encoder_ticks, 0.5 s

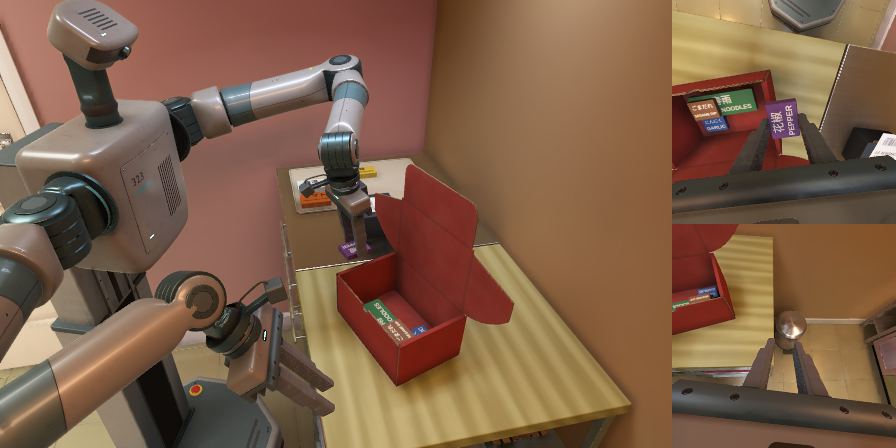R joints 90 78 -83 137 -114 69 -129, 551 -351 1152, 60 13 -79, 21 -98 0, 30. L joints 102 27 -99 117 -90 88 -53, 539 100 1099, 12 11 -99, -62 79 1, 47. Torso joints 810. Base. Camera 651 -756 1745, -15 81 -56, 99 17 -2
3070,2936,1101,3604,751,2835,583,30,3204,2357,917,3375,1023,3046,1443,47,810,0,0,2048

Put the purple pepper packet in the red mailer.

3070,2935,1101,3606,750,2837,585,30,3191,2254,917,3209,1023,3037,1382,44,810,0,0,2048
